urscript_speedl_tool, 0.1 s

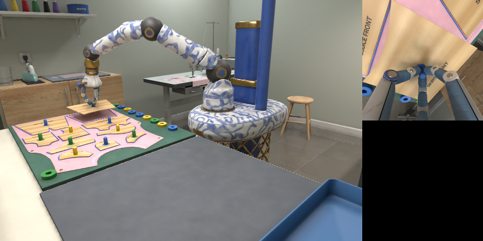R -460 298 1229, -16 98 13, -63 -21 75, 9, tips 0 -13 146, 10 6 147, -12 6 146. Base. Camera 386, -1 32 95, 100 3 0

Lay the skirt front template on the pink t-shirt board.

speedl(in_tool([0.000, 0.000, 0.000, 0.00, 0.00, 0.00]), a=5)
rq_move(255)
set_thumb([0.000, 0.000, 0.000])
set_index([0.000, 0.000, 0.000])
set_middle([0.000, 0.000, 0.000])
set_base([0.000, 0.000, 0.00])
